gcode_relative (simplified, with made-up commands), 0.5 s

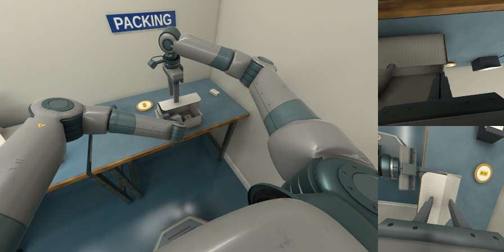R 669 -209 1019, 11 0 -99, 99 2 11, 49. L 675 -127 906, 90 3 -44, -5 100 -4, 2. Base. Camera 128 -36 1412, 61 -29 -74, -43 -90 0

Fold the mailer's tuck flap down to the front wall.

T1 G91 G1 X12.1 Y-0.4 Z-20.2 A-0.1 B1.5 C-0.1 S49.8
T2 G91 G1 X0.0 Y0.0 Z0.0 A0.0 B0.0 C0.0 S0.0
